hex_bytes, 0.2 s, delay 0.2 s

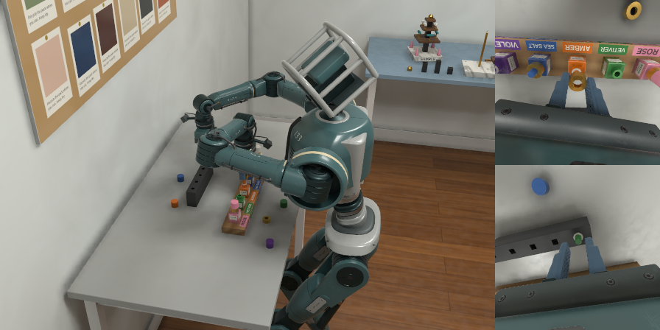R -164 1100 1811, 0 100 0, 22 0 97, 26. L -16 1089 1648, 0 100 -1, -39 -1 -92, 27. Base. Camera 1208, 0 54 84, 100 0 0

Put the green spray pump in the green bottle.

7FF80D836800800800C497F37F78A9800800800FFF800800800
